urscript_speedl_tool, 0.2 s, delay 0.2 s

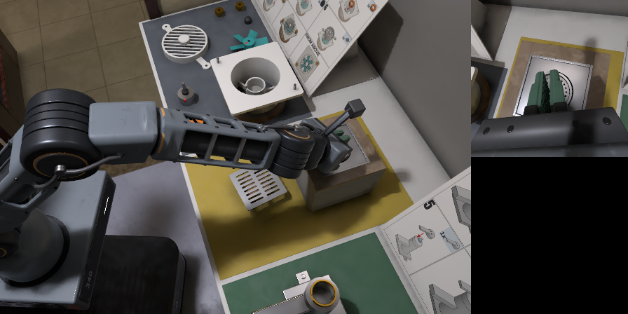R 171 681 423, 61 63 48, 63 -1 -78, 6. Camera 816, -4 87 50, 100 5 0

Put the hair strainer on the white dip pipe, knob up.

speedl(in_tool([-0.028, 0.000, 0.024, 0.00, 0.00, 0.00]), a=5)
rq_move(255)
